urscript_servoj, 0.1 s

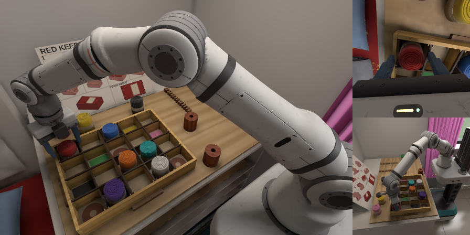R joints -40 53 66 0 61 25, 581 444 88, -1 0 -100, 26 -96 0, 72. Torso joints 520. Base. Camera 75 399 593, 58 -44 -68, -57 -82 5
servoj([-0.7042, 0.9306, 1.1494, 0.0059, 1.0650, 0.4355])
rq_move(89)
set_torso([0.520])
set_base([0.000, 0.000, 0.0000])

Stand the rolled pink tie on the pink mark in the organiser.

servoj([-0.7021, 0.9031, 1.1567, 0.0017, 1.0639, 0.4179])
set_base([0.000, 0.000, -0.0004])
